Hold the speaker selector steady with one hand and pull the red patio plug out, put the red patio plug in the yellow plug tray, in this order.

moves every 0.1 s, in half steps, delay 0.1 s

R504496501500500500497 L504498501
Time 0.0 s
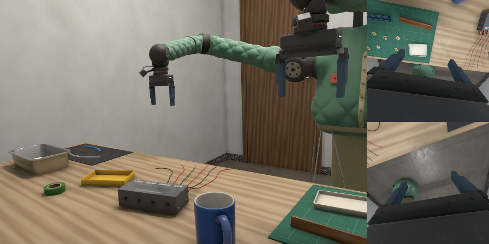C509 R475530570500600500427500568110e534455682 L566514407500600500427500568110e692474398

R503494491 L497498501499504502500
R504492474499498502492 L486496504499508504500
R506490449497496503500 L470496507500514506500
R507488429495494503492 L454498512499520510500
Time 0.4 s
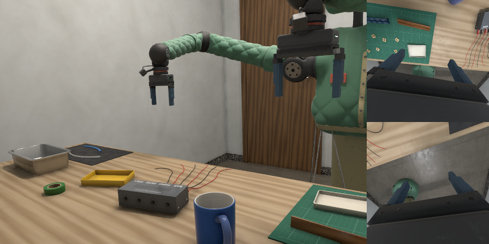C509 R475530566499600500426500567099e533453679 L563514407498600500430499571110e691475398

R507486410495492503500 L442498514497526514500
R508484401494492504491 L438498515497528514497
R509482398494492504500 L435496516497530516500e446512518
R509482398492492504492 L435496518495530515496e447506520
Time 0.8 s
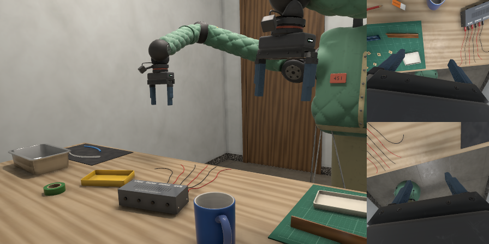C509 R476527543497600496422500562082e528439658 L547514411487599500448493585107e680477401

R511484398492492504500 L437494519495530515500
R509482398492492504492 L434494520497530516500
R508482393492492504500 L432496520497532516500
R507484397492492504491 L435498516497530516500
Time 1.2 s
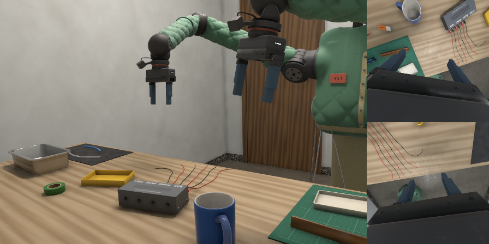C509 R477525523495600492419501558066e525434644 L534514415478598501467491594106e673478404

R510482396492492504500 L435496518497530516500
R510482396494492506492 L435494518497530516497e440520528
R509482398494492506500 L436496521497530516500e439516530
R510480396492492504492 L436494521497530516500
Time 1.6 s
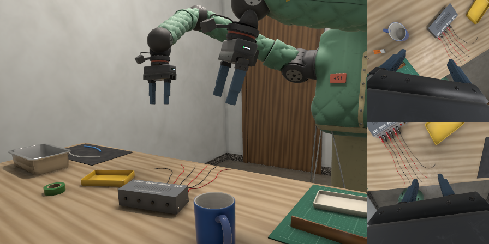C509 R478522497492599487415500552049e523428620 L517514419467594506494491599106e661482410

R507482397492492504500 L435494518497530516500
R506484399492492504491 L435494518497530516500
R509484398494492504500 L436496521495530515500
R508482399494494504493 L439496520495528515497
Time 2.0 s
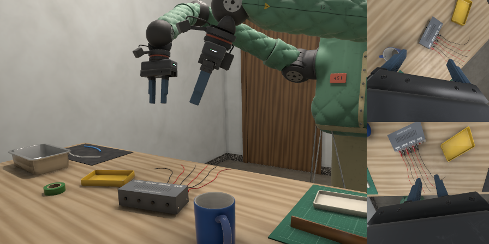C509 R478519474491598482412501547032e523428601 L502514423459590513518494598103e651486416

R510482400492494504500 L441494520497528514500e435518550
R510484408492492504497e488550416 L446494518497526514500e434514552
R507486422494494504500e486554428 L454494518498522512500
R503490448497496503500e487548443 L468496513497516508500
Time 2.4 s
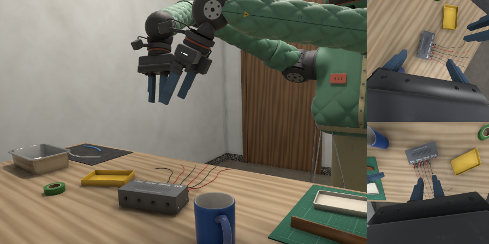C509 R480517456490597478410501543022e523432589 L491514427455587519536498593100e642487423

R506490470e491536459 L483496507498510506500
R504492489497500501500
R504494499
hold
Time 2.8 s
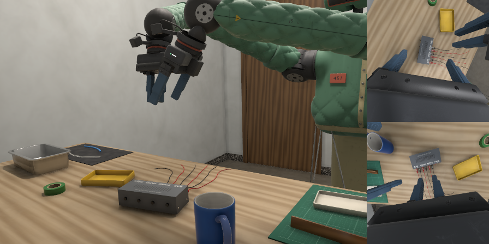C509 R479516450489597477409500542022e521436584 L487514428453586522542500591100e638488426

L504496501
hold
hold
R504494499 L506494502
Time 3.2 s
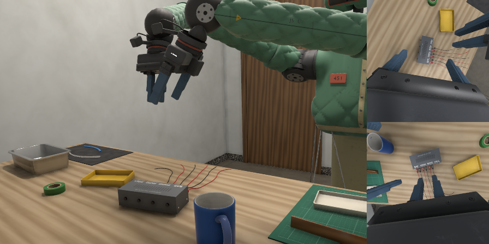C509 R479516450489597476409500542022e521436584 L487514428453586521542500591100e638488426

L506492502
hold
hold
hold
R504498501
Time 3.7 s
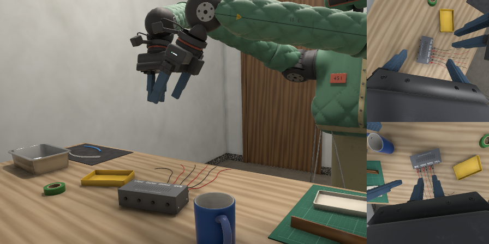C509 R480516450489597476409500542022e521436584 L487513428453586521542500591100e639488426

R504502501e497526478 L504502501e479516518
R504512501e497536478 L504514501e479526518
R502524501e497548478 L504526499e479538518
R502536501e495556477 L504534499e479546518
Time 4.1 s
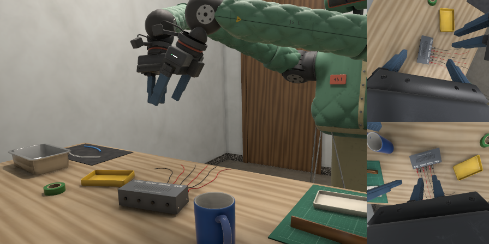C509 R480518450489597476409500542022e521437584 L487515428453586521542500591100e639489426

R504546501e495562477 L504544501e479554518
R504548501e495562477 L502548501e480556516
R504542501e495562477 L504544501e480554516
R502534501e497558478 L504534501e480548516
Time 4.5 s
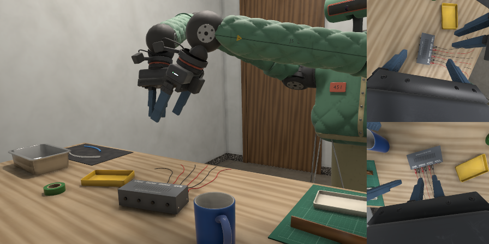C509 R480529450489597476409500542022e521449584 L487527428453586521542500591100e639501426

R504534501e497558478 L504532501e479548518
R504536499e497560478 L504536501e479550518
R504538499e497560478 L504540501e480550516
R502540501e497562478 L504542499e480552516
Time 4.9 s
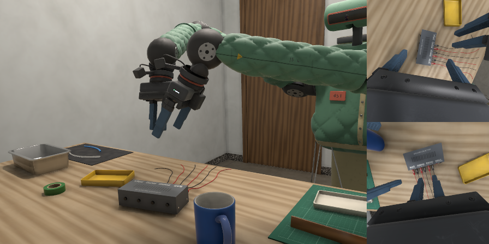C509 R480537450489597476409500542022e521456584 L487534428453586521542500591100e638508426

R502538501e497560478 L504538499e480550516
R504536501e496560480 L504536501e480550516
R504536501e496560480 L504536501e480550516
R502538501e497560478 L504538501e480550516
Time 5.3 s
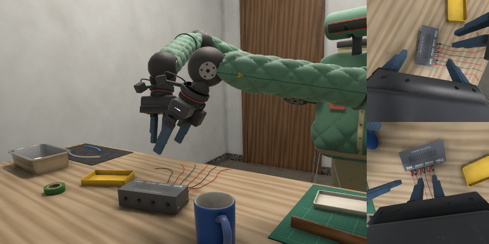C509 R480547450489597476409500542022e521467584 L487545428453586521542500591100e638520426

R502540501e497562478 L504540501e480552516
R504538499e496560480 L503538499e480552516
R504536499e496558480 L502536501e480550516
R502534501e496556480 L504534501e482548517
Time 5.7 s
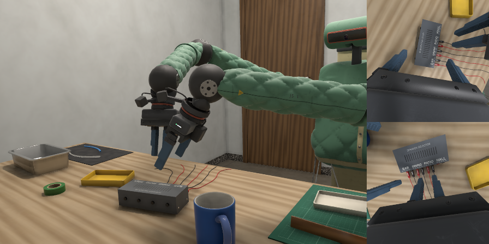C509 R480557450489597476409500542022e521477583 L487554428453586521542500591100e638529426

R502530501e498554480 L504530501e482546517
R504520501e498550480 L504522501e482538517
R504508501 L504508501e484524516
hold
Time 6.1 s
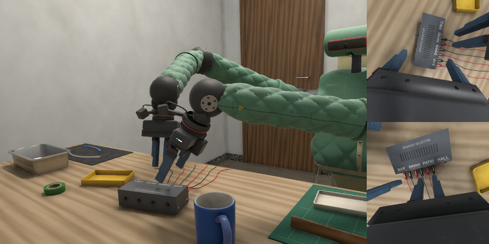C509 R480563450489597476409500542022e521483584 L487561428453586522542500591100e638535426

hold
hold
hold
R502498501500500500488 L502500501500500500497
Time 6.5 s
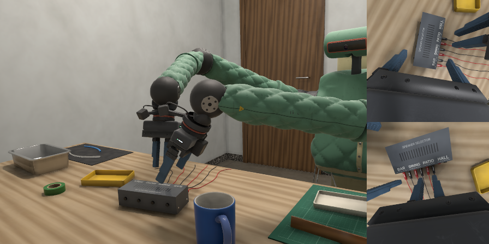C509 R480563450489597476409500542022e521483584 L488560428453586521542500591100e638535426

R503500499 L499510504
R503506499 L496522505500498500500
R503514499500498500500 L492538506500498500494
R503520499 L489548507502498501491
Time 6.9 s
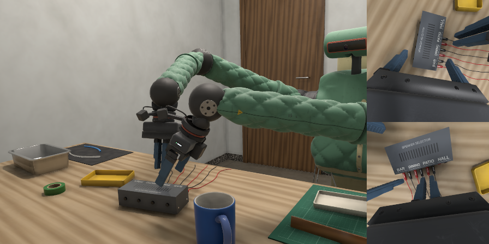C509 R480565450489597476409500542010e521484583 L486564429453586521541500591091e637538427

R501522496 L492542506
R503522497502498501500 L497532503
R503518497 L501518503
R503516497e491534478 L501508503499500502467
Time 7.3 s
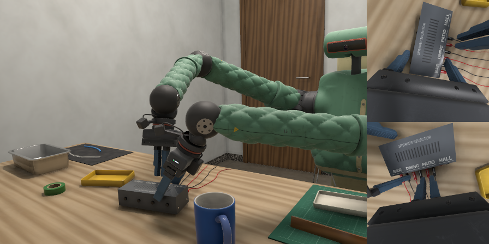C509 R480570449490597477408500540010e520486581 L484574430453586522540499591088e636543428

R501510496 L502500501
R501508498
R501506498
R503506499 L502500501
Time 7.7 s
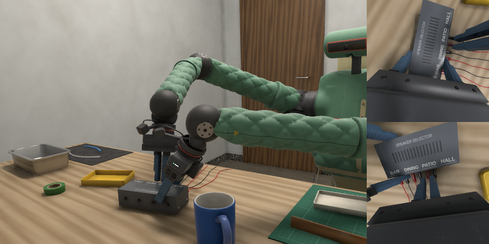C509 R479573449490597477408500540010e519488581 L484574430453585522540499591075e636543428

R503502499 L502502501
R502500501 L502506501
L502510501
L502514501
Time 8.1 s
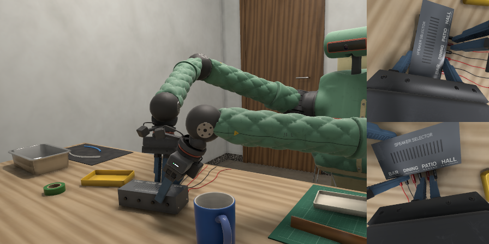C509 R479574448490597477408500540010e519489580 L484574430453585522541499591075e636543428

hold
hold
R501502498
R499506496497500501500
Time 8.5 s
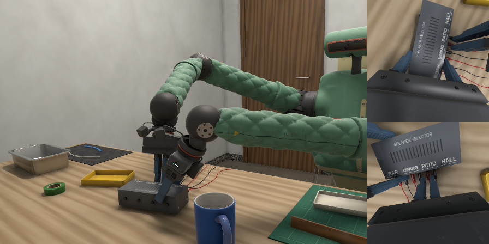C509 R479574448490597477408500540010e519490580 L484574430453585522541499591075e636544428

R499510496
R501510498e493528483
R501510498e493528483 Le487508513
R501510498e494528481
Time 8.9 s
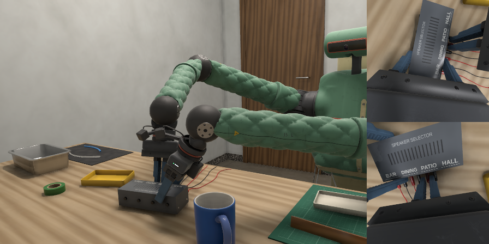C509 R479577448489596476408500540010e518491580 L484574430453585522541499591075e636544428

R501508498
R501506498
R501504498500500500490
hold
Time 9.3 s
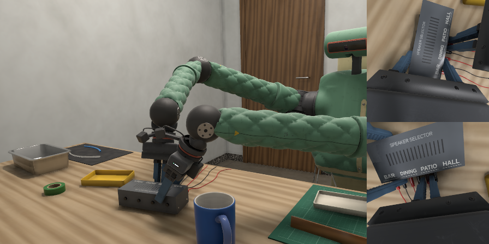C509 R479578447489596476408500540010e518493579 L484574430452585522540499591075e636543428

R500502500
hold
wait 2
R503502503
R505500510
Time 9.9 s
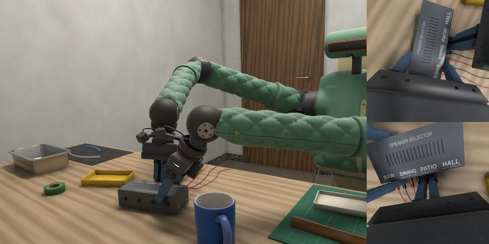C509 R479578447489596476408500540007e518493580 L484574430452585522540499591075e636543428

R509500518
R513498525 L504514501499498497500
R515494530
R514488534 L503514497
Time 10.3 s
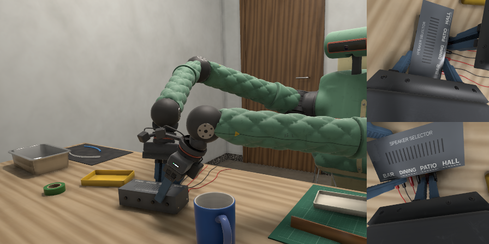C509 R479578449489596474409500540007e518492582 L484574430452585523542499591075e636543428

R502470526
R488458517 L503514499
R481464513
R480476510
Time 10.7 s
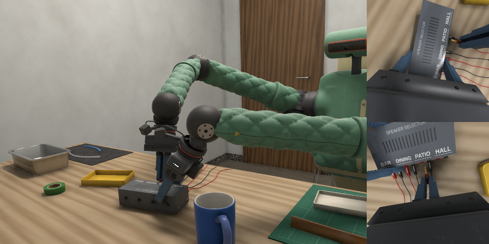C509 R479573455489596476408500540007e518489588 L484574430452585522542499591075e636543428

R490488505
hold
hold
hold
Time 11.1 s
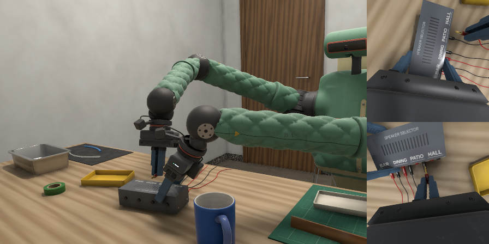C509 R476571456489596476408500540007e518489589 L484574430452585522541499591075e636543428

R494494506502506501500 L503508499
R480492515503512499500 L503502499499496497522
R465490524503520497500 L503500499
R451490534503528497500 L503496499
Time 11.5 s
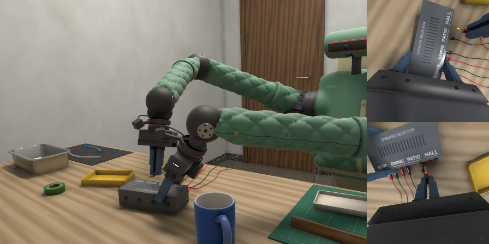C509 R474570458489597477410500544007e518489589 L484574430452585522541499591075e636543428

R444488540503532497500 L504478501
R441488544505534497500 L509458499
R442490542506534496500 L516438497
R440494541506534496500 L519422494e495464509
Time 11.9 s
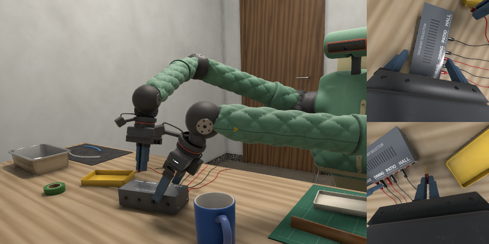C509 R460569467487598484425501566007e518488591 L485569430453586521540500592097e637539427

R440500541505534497500 L527410490
R439504543505534497500 L531406489
R439508543504534495500 L527426490
R442512540504532495500 L516450495
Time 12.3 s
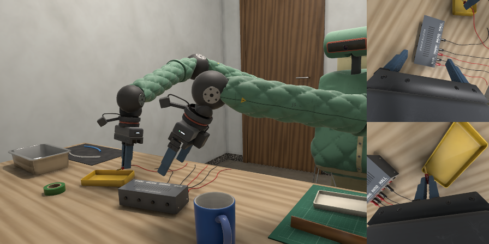C509 R448569475487599490442501581007e517489590 L489553428453586521540500592097e640531425

R451518534505528497500 L509478499
R461518529504524499500
R478510516502514501500
R491502508500508500500
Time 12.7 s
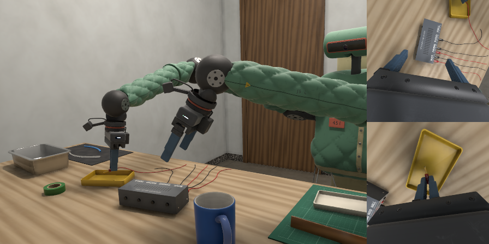C509 R436574483489599495462500592007e516493588 L491547427453586521540499592097e641529425

R499498504
hold
hold
hold
hold
